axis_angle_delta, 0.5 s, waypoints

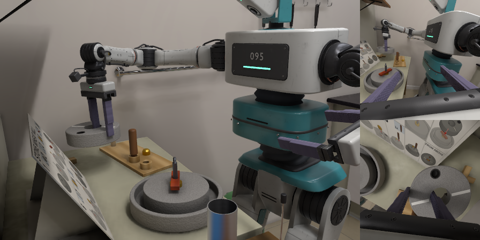R 479 -371 162, -2 4 -100, 24 -97 -4, 63. L 248 234 265, -25 -95 -18, -93 19 30, 128. Base. Camera 858 605 476, -56 -78 -27, -81 59 -3

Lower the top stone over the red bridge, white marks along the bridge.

right position: -0.2 15.8 3.8; rotation: -0.07 -0.03 -1.00 33.2; gripper: 5.2
left position: -0.2 0.2 0.0; rotation: -0.53 -0.84 0.15 0.2
base: 0.0 0.0 0.0
